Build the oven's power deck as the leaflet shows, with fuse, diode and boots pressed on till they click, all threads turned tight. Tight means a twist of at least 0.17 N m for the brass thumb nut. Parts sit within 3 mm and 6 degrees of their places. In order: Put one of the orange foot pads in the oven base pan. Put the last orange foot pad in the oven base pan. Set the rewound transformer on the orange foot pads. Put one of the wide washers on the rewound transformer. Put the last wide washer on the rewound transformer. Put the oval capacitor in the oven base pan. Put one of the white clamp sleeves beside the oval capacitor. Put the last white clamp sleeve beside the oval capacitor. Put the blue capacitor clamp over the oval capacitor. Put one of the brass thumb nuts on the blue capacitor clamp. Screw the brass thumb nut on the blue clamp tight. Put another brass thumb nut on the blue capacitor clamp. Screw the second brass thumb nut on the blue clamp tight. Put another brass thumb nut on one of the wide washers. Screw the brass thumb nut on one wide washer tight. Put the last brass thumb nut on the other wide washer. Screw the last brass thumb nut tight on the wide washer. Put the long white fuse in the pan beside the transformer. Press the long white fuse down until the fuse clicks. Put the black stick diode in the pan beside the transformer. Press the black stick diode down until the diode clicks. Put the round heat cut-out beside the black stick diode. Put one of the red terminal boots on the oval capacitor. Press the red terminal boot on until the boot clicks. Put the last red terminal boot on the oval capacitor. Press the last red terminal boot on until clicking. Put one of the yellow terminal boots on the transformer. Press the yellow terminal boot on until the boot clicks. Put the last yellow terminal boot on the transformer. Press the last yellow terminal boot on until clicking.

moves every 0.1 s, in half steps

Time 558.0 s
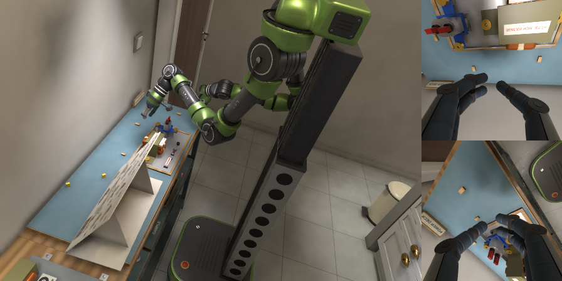C538 R523725576467594508563529428013t500484646i512515647m488514646e635663537 L468715533472593522464511407014t500516646i512485647m488486647e542670469

L419528392526404498500
L423530388524404496500
L427530386524404496500
L433532384524404494500
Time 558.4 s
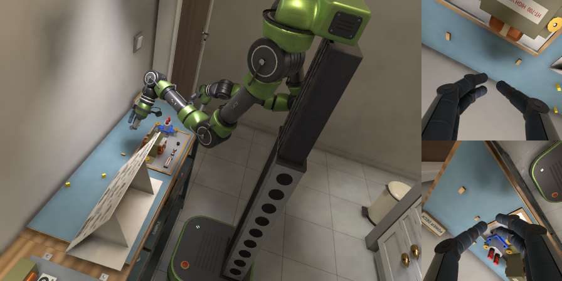C538 R523725576467594508563529428013t500484646i512515647m488514646e635663537 L456719517463591518514524404014t500516646i512485647m488486647e537670465

L437532382524406494500
L441534380524406494500
L445534378524406494500
L451536374524406492500
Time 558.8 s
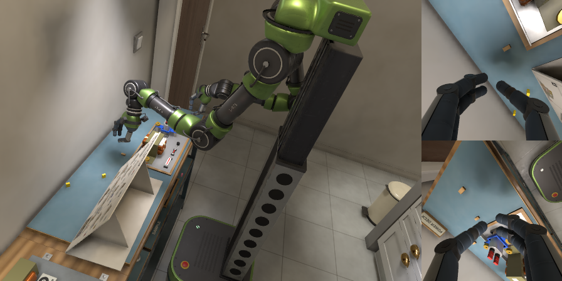C538 R523725576467594508563529428013t500484646i512515647m488514646e635663537 L446725499459591510558534426014t500516646i512485647m488486647e532669460

L459538370522406490500
L467542364518412488500
L475550364512422482500
L485562386500446470500
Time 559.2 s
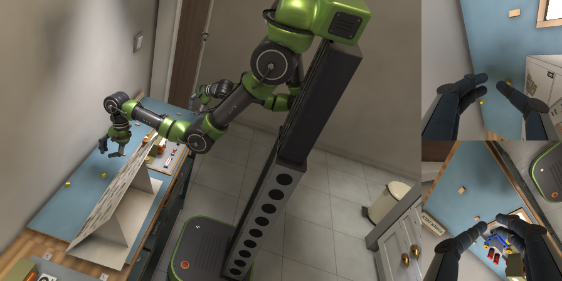C538 R523725576467594508563529428013t500484646i512515647m488514646e635663537 L440731478462593500587536465014t500516646i512485647m488486647e527668455

L492570414492468460500
L498562450488486456500
L500544476490494462500
L502528492492496472500
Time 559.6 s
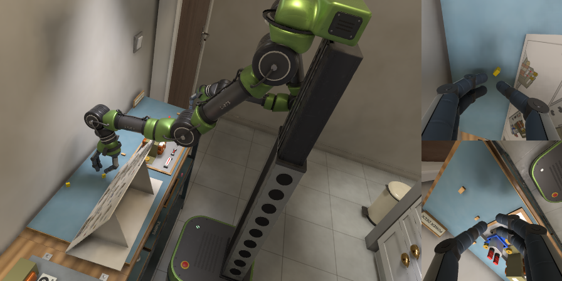C538 R523725576467594508563529428013t500484646i512515647m488514646e635663537 L439741467483598492596515477014t500516646i512485647m488486647e512661455

L506520496
L506512498
hold
hold
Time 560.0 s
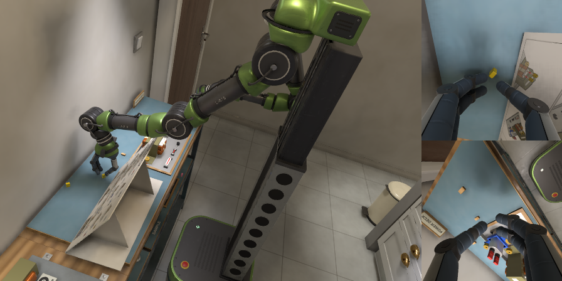C538 R523725576467594508563529428013t500484646i512515647m488514646e635662537 L439744467490599490597508478014t500516646i512485647m488486647e506657456

hold
hold
hold
hold
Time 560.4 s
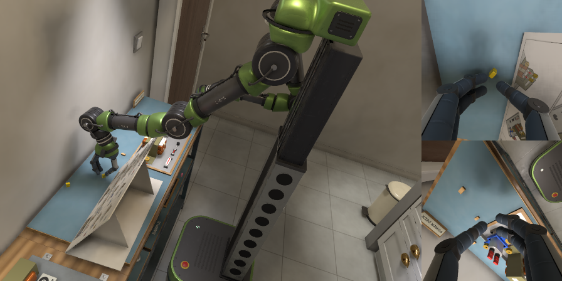C538 R523725576467594508563529428013t500484646i512515647m488514646e635662537 L439744467490599490597508478014t500516646i512485647m488486647e506657456

L500510500500504498500
L502520502500508498500
L502526502
L502526502
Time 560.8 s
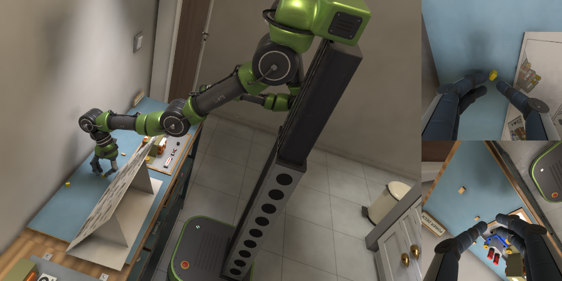C538 R523725576467594508563529428013t500484646i512515647m488514646e635662537 L439747467490599490597507475014t500516646i512485647m488486647e504655457

L502520500
L502514500
hold
hold
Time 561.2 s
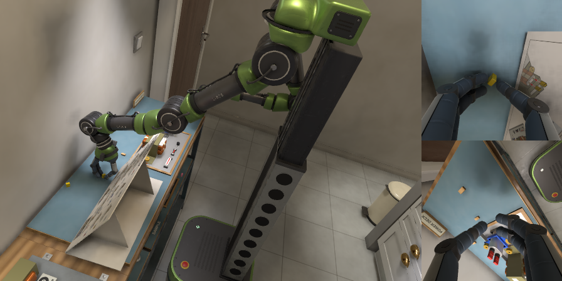C538 R523725576467594508563529428013t500484646i512515647m488514646e635662537 L439750467490599490597507475014t500516646i512485647m488486647e502653458

hold
Lt500495500i500505500m500504500
Lt500494500i500506500m500505500
Lt500494500i500506500m500505500
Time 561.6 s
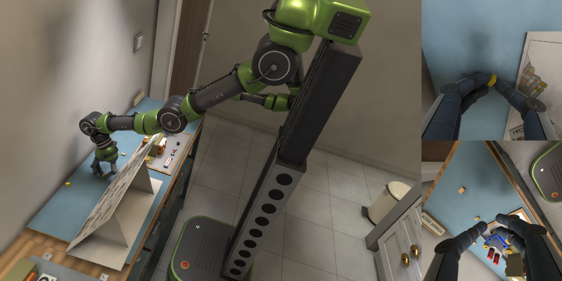C538 R523725576467594508563529428013t500484646i512515647m488514646e635662537 L439750467490599490597507475006t500512646i512489647m488489647e502653458

Lt500494500i500507500m500505500
Lt500496500i500504500m500505500
Lt500500499i500501499m500505500
Lt500496498i500505498m500502499
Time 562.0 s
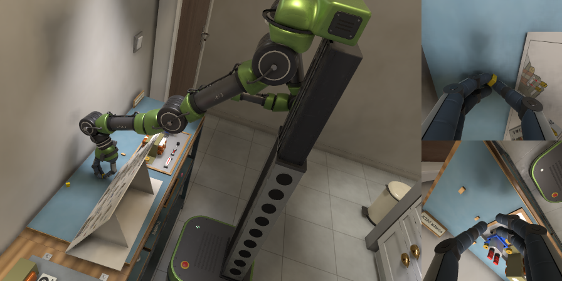C538 R523725576467594508563529428013t500484646i512515647m488514646e635662537 L439750467490599491597507475001t500510646i512490648m488494647e502653458

Lt500494497i500506497m500501498
Lm500501499
Li500507497
hold
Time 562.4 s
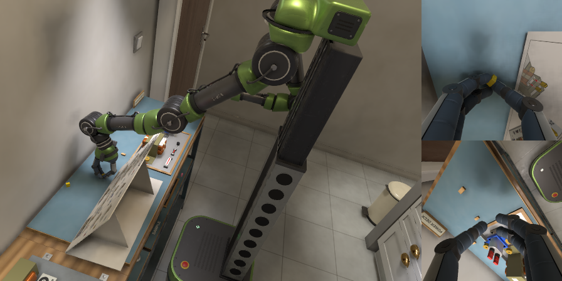C538 R523725576467594508563529428013t500484646i512515647m488514646e635662537 L439750467490599490597507475000t500508645i512490648m488495646e502653458

hold
L502490500
L502478500
L502464500502500506500
L504452500504502512500
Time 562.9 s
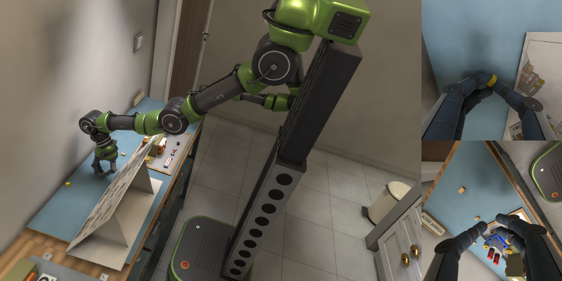C538 R523725576467594508563529428013t500484646i512515647m488514646e635662537 L439747467490599491596508475000t500508645i512491648m488495646e504655457

L506444498506504526500
L508434498510506540500
L512410498512510552500
L514380498514514560500
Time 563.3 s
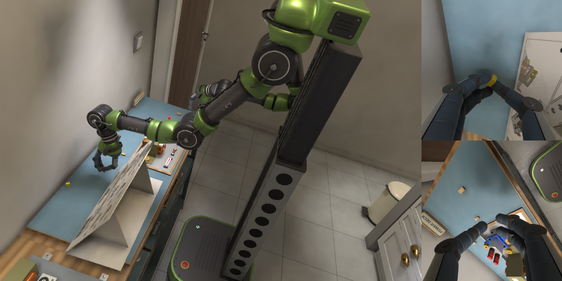C538 R523725576467594508563529428013t500484646i512515647m488514646e635662537 L439738468473596495593525473000t500508645i512491648m488495646e520666453

L518354502510526562500
L520340506502538558500
L526342516490556550500
L534354526476570542500
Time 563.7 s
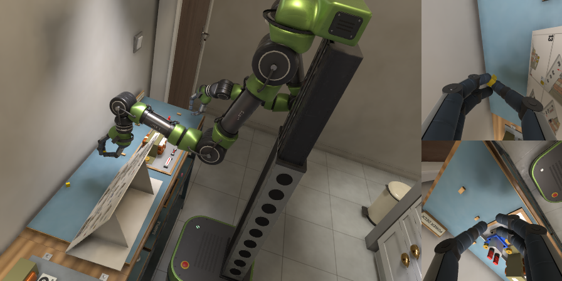C538 R523725576467594508563529428013t500484646i512515647m488514646e635663537 L441716469445584506575552460000t500508645i512491648m488495646e540673448

L546380540464584530500
L560408554456592516500
L572442568452596504500
L582472578452596492500
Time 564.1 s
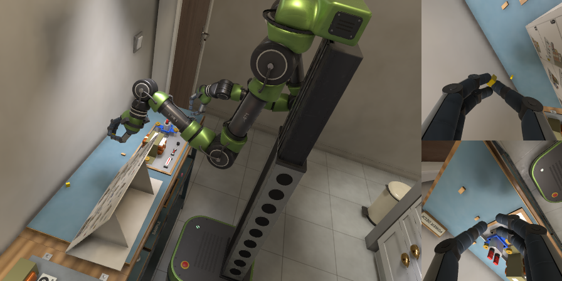C538 R523725576467594508563529428013t500484646i512515647m488514646e635663537 L448699476441579516542547422000t500508645i512491648m488495646e549675448

L590498588454594484500
L595518593458590478500
L597534595462590478500
L595544595468592482500
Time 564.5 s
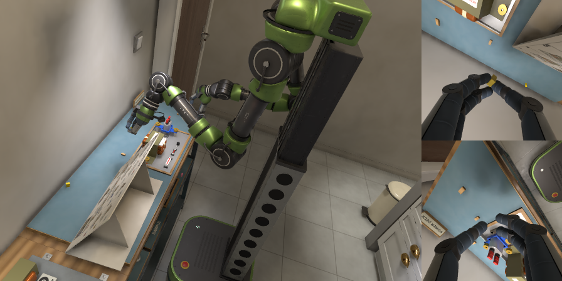C538 R523725576467594508563529428013t500484646i512515647m488514646e635663537 L460700488456587521506527404000t500508645i512491648m488495646e552675448

L593550591474596488500
L592554589478600494500
L590558585480602494500
L586558584480602494500
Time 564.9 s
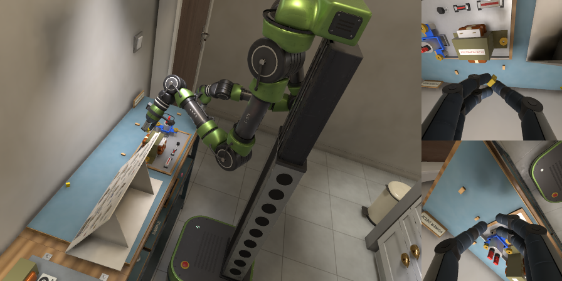C538 R523725576467594508563529428013t500484646i512515647m488514646e635663537 L477709504476594526453512413000t500508645i512491648m488495646e557676446

L580560578480602488500
L572558574478598486500t500497499
L560556562478586482500
L548552552478570480500
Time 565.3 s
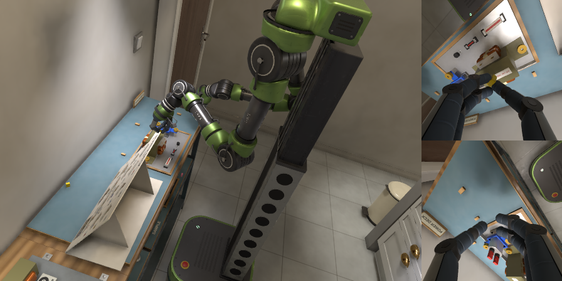C538 R523725576467594508563529428013t500484646i512515647m488514646e635663537 L489718516496597522416509446000t500508645i512491647m488495646e558676446

L534544536482548480500
L522538520486528484500
L512526510492512490500
hold
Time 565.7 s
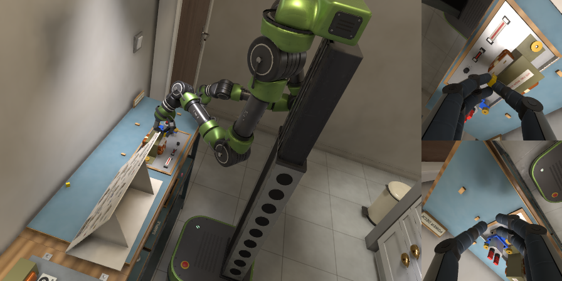C538 R523725576467594508563529428013t500484646i512515647m488514646e635663537 L493725521509599513408513464000t500509645i512491647m488495646e555675450

L502506500
hold
hold
hold
L500502498498500496500
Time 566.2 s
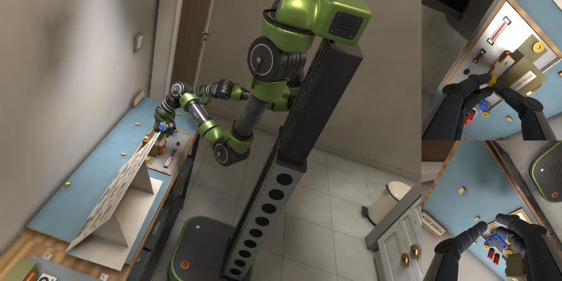C538 R523725576467594508563529428013t500484646i512515647m488514646e635663537 L493726521510599512408513464000t500509645i512491647m488495646e555675451

L502506498496502492500
L502508498
L500508498
L500506498498500498500
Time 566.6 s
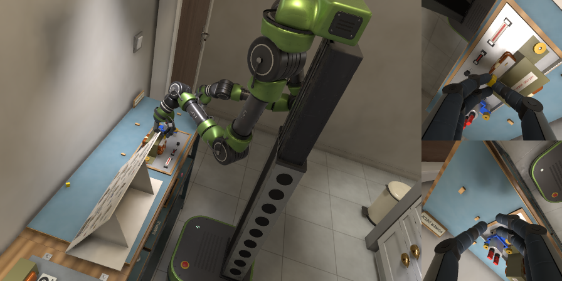C538 R523725576467594508563529428013t500484646i512515647m488514646e635663537 L493727521513599511408516465000t500509645i512491647m488495646e554675452

L498504498
L498502500
hold
hold
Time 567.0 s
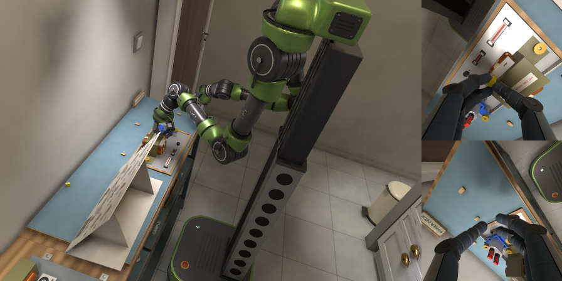C538 R523725576467594508563529428013t500484646i512515647m488514646e635663537 L493727521513599510408516464000t500509645i512491647m488495646e553675453

L502502498500502500500
L502502498500512500500
L504504498500522500500
hold
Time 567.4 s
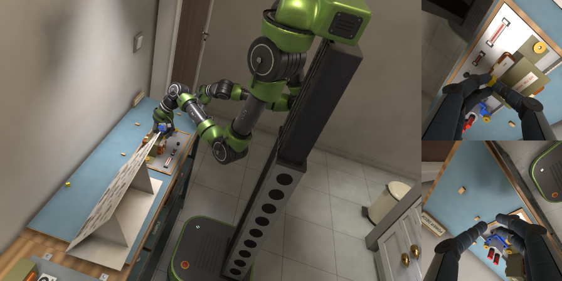C538 R523725576467594508563529428013t500484646i512515647m488514646e635663537 L493728521514599509406516469000t500509645i512491647m488495646e554675452

L502500498500514500500
L502500498
hold
hold
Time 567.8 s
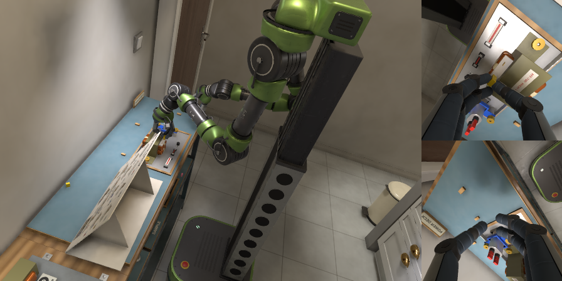C538 R523725576467594508563529428013t500484646i512515647m488514646e635663537 L493728521514599508405516474000t500509645i512491647m488495646e554675452

hold
L502500500498508504500m500499500
L502502500494514506500t500497499i500506498
Lt500498499m500498500
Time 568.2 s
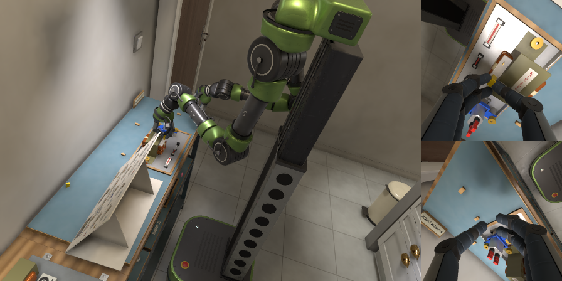C538 R523725576467594508563529428013t500484646i512515647m488514646e635663537 L493728521513599506403514478000t500508645i512491648m488495646e554675452

L502502500i500504498m500499500
Lt500499500i500502499m500501500
L502502500500502500500t500501500i500499500m500501500
Lt500502500i500498500m500498500
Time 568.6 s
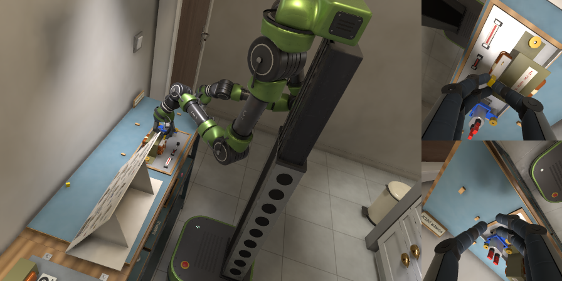C538 R523725576467594508563529428013t500484646i512515647m488514646e635663537 L493728521512599505403513480000t500509645i512489648m488495646e554675452

Lt500504500i500497500m500496500
Lt500506500i500496499m500495500
Lt500508501i500496499m500493501
L500500498t500508501i500498499
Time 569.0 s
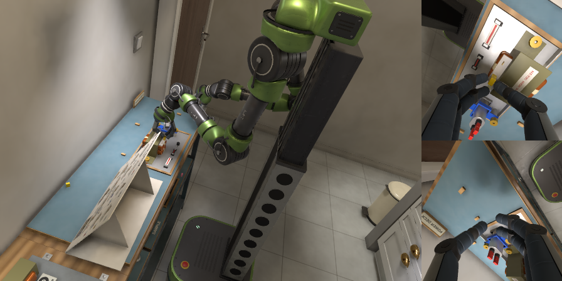C538 R523725576467594508563529428013t500484646i512515647m488514646e635663537 L493728521512599505403513480008t500512644i512485647m488489646e554675452

Lt500508502
Lt500507502
Li500501500m500499500
Lt500506502m500499500
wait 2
L500496498
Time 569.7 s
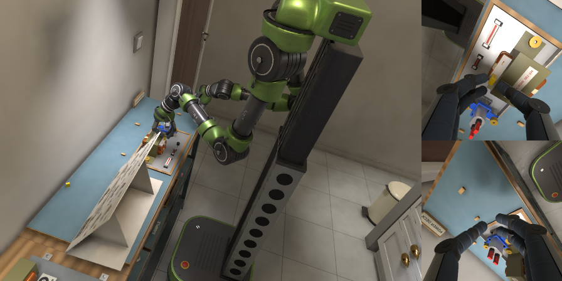C538 R524725576467594508563529428013t500484646i512515647m488514646e635663537 L493728521512599505403513480013t500516645i512486647m488486646e554675452

L500490498
L500486498
L502482498500498502500t500501501
L514486500496490510500t500497499
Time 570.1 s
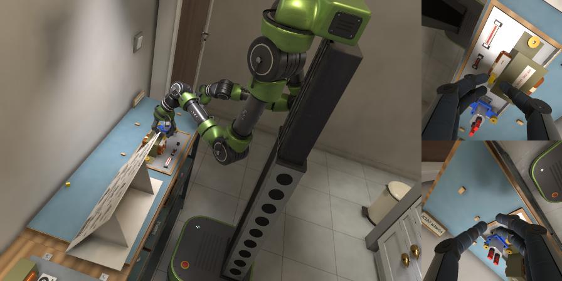C538 R523725576467594508563529428013t500484646i512515647m488514646e635663537 L493726521512599505403513480017t500520647i512486647m488486646e554675452

L528490500492480518500t500495499
L532496500490478522500
L528500498492480518500
L518504498496488512500
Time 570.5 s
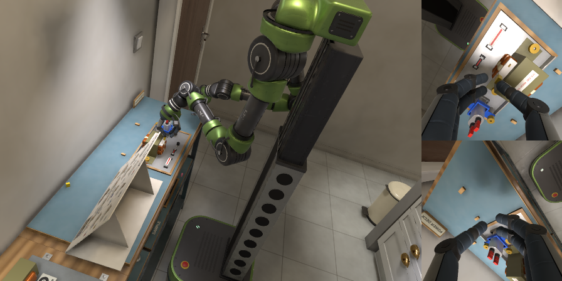C538 R523725576467594508563529428013t500484646i512515647m488514646e635663537 L497725521502600501405502469014t500517646i512486647m488486646e556675451

L508506498
L506512498
L504516498t500497499
L504520498
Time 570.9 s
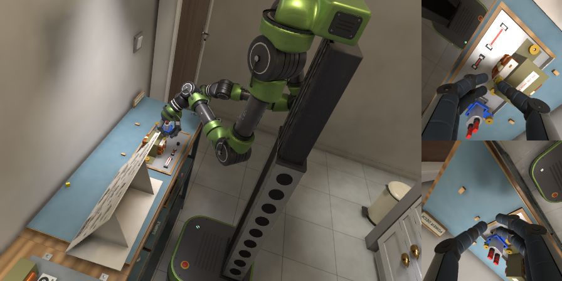C538 R523725576467594508563529428013t500484646i512515647m488514646e635663537 L497726521499600501405500468014t500517646i512486647m488486646e556675451

L506524498t500497499
L506526496
L506528496t500497500
L508528496
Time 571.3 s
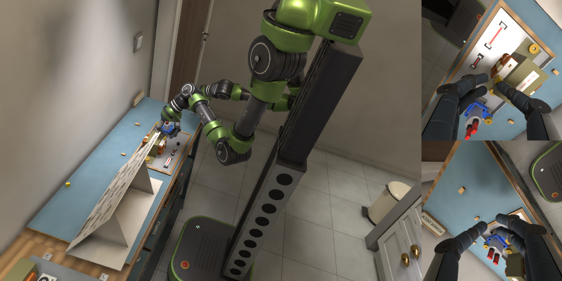C538 R523725576467594508563529428013t500484646i512515647m488514646e635662537 L497727521498600501405498468014t500517645i512486647m488486646e556675451

L508528496
Lt500497501
hold
Lt500497501
Lt500497502
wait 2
R496486502 L512518496
